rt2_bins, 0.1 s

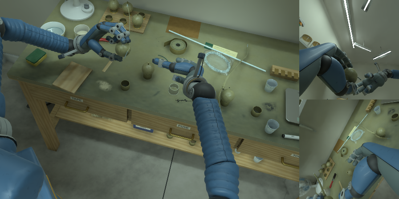R 749 368 307, -26 92 -30, 83 6 -55, 121, tips 27 1 198, 42 148 200, 11 148 200, -18 64 105. L 616 553 292, 44 -90 -2, -44 -19 -88, 60, tips 27 -28 198, 42 -114 199, 11 -115 200, -19 -68 90. Camera 180 -322 1246, 34 48 -80, 86 -50 7

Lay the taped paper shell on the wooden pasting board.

0 136 123 128 126 122 126 53 128 128 128 128 128 128 128 128 128 128 128 128 124 132 127 129 135 130 180 128 128 128 128 128 128 128 128 128 128 128 128
